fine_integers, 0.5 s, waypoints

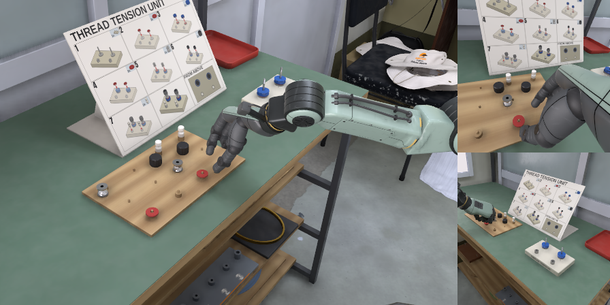R 557 341 60, 27 39 -88, 83 -56 0, 25, tips 20 26 149, 20 86 150, 8 53 89, -13 49 80. Camera 4 1029 721, 48 -64 -59, -77 -63 6
55670,34082,5977,-25055,-13407,-6377,2461,1990,2554,14890,1967,8576,14968,812,5273,8920,-1342,4856,7973

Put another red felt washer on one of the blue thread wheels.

56527,35528,4432,-24998,-13443,-6371,2266,1990,2754,14890,1931,8602,15011,806,5277,8934,-1341,4856,7983
